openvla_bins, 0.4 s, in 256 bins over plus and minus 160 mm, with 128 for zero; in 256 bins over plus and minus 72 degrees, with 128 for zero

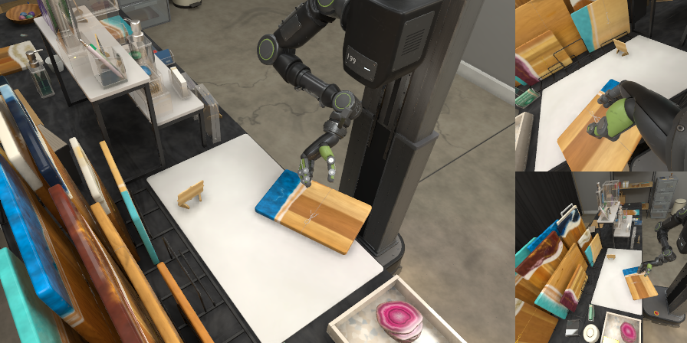R 159 21 1153, 15 97 -18, -94 19 29, 46, tips 16 18 114, 24 79 114, 7 83 115, -11 83 111, -28 83 97. Camera 961, 1 -69 -72

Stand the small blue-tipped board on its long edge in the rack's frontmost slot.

144 119 155 99 183 128 141 128 128 128 128 128 128 128 128 128 128 128 128 128 128 128
